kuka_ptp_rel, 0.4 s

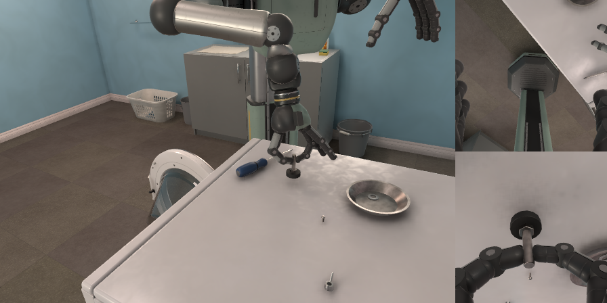R joints 93 42 -100 99 -71 -10 54, 595 -211 63, 26 6 -96, -5 100 5, 4, tips 0 -14 129, 23 89 140, 0 8 130, -23 89 140. L joints 136 8 -123 81 -75 49 -114, 555 59 330, 0 0 -100, 0 -100 0, 126, tips 0 76 145, 23 -74 147, 0 -74 147, -23 -74 147. Torso joints 827. Camera 1249 -514 472, -87 18 -46, 23 97 -6

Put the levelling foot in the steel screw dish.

R: PTP_REL {A1 0.58, A2 0.12, A3 0.48, A4 0.29, A5 -0.83, A6 0.48, A7 0.27}
R: GRIP(0.0)
R: SET_index({index_x 0.0, index_y -7.9, index_z 4.5})
R: SET_middle({middle_x 0.0, middle_y -0.4, middle_z -0.9})
R: SET_ring({ring_x 0.0, ring_y -4.7, ring_z 3.1})
